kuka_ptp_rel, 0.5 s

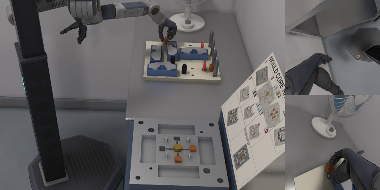R joints -65 57 79 59 -51 -45 -9, 575 85 54, 0 0 -100, 97 23 0, 28, tips 15 25 124, 24 67 126, 6 69 125, -10 40 66, -21 39 59. L joints -11 -41 13 135 -1 -100 0, 116 259 63, -67 14 -73, -75 -9 66, 96, tips 15 12 123, 21 -106 124, 4 -106 125, -13 -107 122, -28 -104 102. Torso joints 690. Base. Camera -243 -1524 1087, 31 72 -62, 92 -39 1

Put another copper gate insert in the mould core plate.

R: GRIP(7.0)
R: SET_thumb({thumb_x 0.2, thumb_y -0.9, thumb_z 0.1})
R: SET_index({index_x -0.7, index_y -2.9, index_z -0.5})
R: SET_middle({middle_x 0.8, middle_y -7.6, middle_z 0.2})
